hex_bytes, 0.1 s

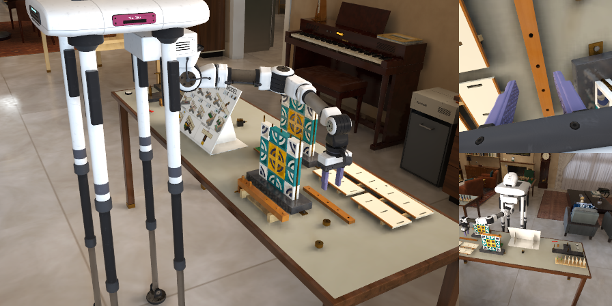R 366 797 1452, 0 100 2, -88 1 -48, 50. Base. Camera 883, 1 43 90, 100 -2 0

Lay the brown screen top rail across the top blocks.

8008008008008008008C9800800800
